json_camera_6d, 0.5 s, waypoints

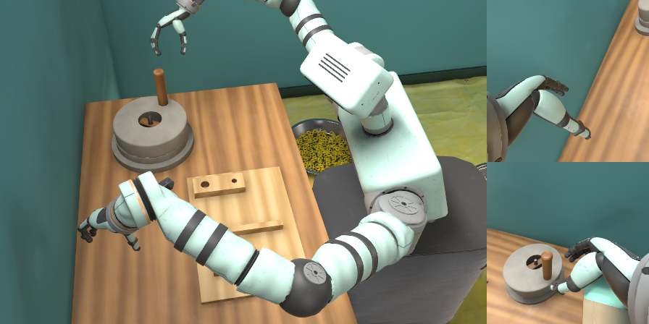R -194 -296 1333, 4 97 24, -100 3 4, 53, tips 13 6 105, 18 71 105, 4 72 105. L -247 149 949, 0 68 74, 96 21 -19, 80, tips 13 7 104, 18 -86 105, 3 -86 105. Base. Camera 1012, 0 -67 -74
{"right": {"position": [-0.194, -0.296, 1.333], "rotation": [-0.034, 0.243, -0.970, -0.999, 0.032, 0.043], "gripper": 0.053, "thumb": [0.013, 0.006, 0.105], "index": [0.018, 0.071, 0.105], "middle": [0.004, 0.072, 0.105]}, "left": {"position": [-0.247, 0.149, 0.949], "rotation": [0.288, -0.706, 0.647, 0.958, 0.215, -0.192], "gripper": 0.080, "thumb": [0.013, 0.007, 0.104], "index": [0.018, -0.086, 0.105], "middle": [0.003, -0.086, 0.105]}, "base": [0.000, 0.000, 0.000]}

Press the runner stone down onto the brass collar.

{"right": {"position": [-0.160, -0.268, 1.352], "rotation": [-0.380, 0.216, -0.900, -0.923, -0.157, 0.352], "gripper": 0.038, "thumb": [0.013, 0.013, 0.105], "index": [0.018, 0.062, 0.105], "middle": [0.004, 0.062, 0.105]}, "left": {"position": [-0.247, 0.149, 0.949], "rotation": [0.288, -0.705, 0.648, 0.958, 0.215, -0.192], "gripper": 0.080, "thumb": [0.013, 0.007, 0.105], "index": [0.018, -0.086, 0.105], "middle": [0.003, -0.086, 0.105]}, "base": [0.000, 0.000, 0.000]}
